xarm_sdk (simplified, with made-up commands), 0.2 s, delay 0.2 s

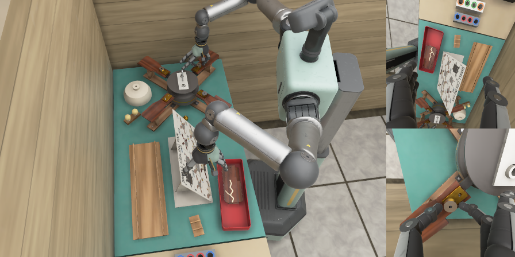R 489 -426 149, 6 1 -100, 95 32 6, 31, tips 0 -25 144, 23 98 133, 0 24 146, -23 101 131. L 407 381 442, 0 0 -100, 94 35 0, 126, tips 0 76 145, 23 -74 147, 0 -74 147, -23 -74 147. Base. Camera 393 962 1565, 5 -55 -83, -100 -9 0
right.set_servo_cartesian([489.5, -426.0, 149.5, 176.8, 0.6, 108.8])
right.set_gripper_position(212)
right.move_thumb(0.0, -25.2, 144.3)
right.move_index(23.0, 97.6, 133.5)
right.move_middle(0.0, 23.9, 146.3)
right.move_ring(-23.0, 101.0, 130.6)
left.set_servo_cartesian([407.4, 381.1, 441.8, -179.9, -0.1, 110.3])
left.set_gripper_position(850)
left.move_thumb(0.0, 75.7, 144.9)
left.move_index(23.0, -74.0, 146.6)
left.move_middle(0.0, -74.0, 146.6)
left.move_ring(-23.0, -74.0, 146.6)
base.move(0.0, 0.0, 0.0)

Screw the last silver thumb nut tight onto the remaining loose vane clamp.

right.set_servo_cartesian([488.6, -421.4, 198.2, 176.7, 0.5, 110.8])
right.set_gripper_position(239)
right.move_thumb(0.0, -27.2, 144.3)
right.move_index(23.0, 102.6, 129.5)
right.move_middle(0.0, 25.9, 146.3)
right.move_ring(-23.0, 102.5, 129.1)
left.set_servo_cartesian([407.3, 381.0, 441.8, -180.0, -0.1, 110.3])
base.move(0.1, -0.1, 0.0)
